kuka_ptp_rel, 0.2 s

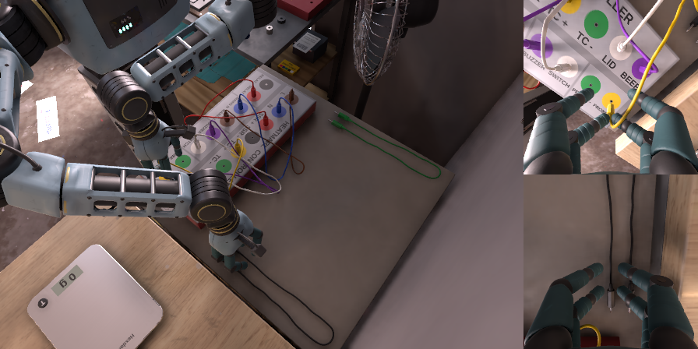R joints 96 40 -119 90 -96 57 -37, 550 -204 26, 21 0 -98, 1 -100 0, 19, tips 19 -17 131, 19 17 132, -19 17 131, -19 -17 131. L joints 87 -18 -95 80 -93 88 49, 311 -171 96, 3 5 -100, 64 -77 -2, 44, tips 19 30 131, 19 -30 131, -19 -8 126, -19 8 126. Torso joints 731. Base. Camera 745 -328 751, -34 35 -87, 77 64 -4

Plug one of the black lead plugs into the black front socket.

R: PTP_REL {A1 0.22, A2 1.25, A3 -0.59, A4 2.86, A5 -1.64, A6 -0.22, A7 2.08}
R: GRIP(18.5)
L: PTP_REL {A1 -0.33, A2 0.23, A3 -0.56, A4 0.53, A5 -0.71, A6 -0.83, A7 0.43}
L: GRIP(43.4)
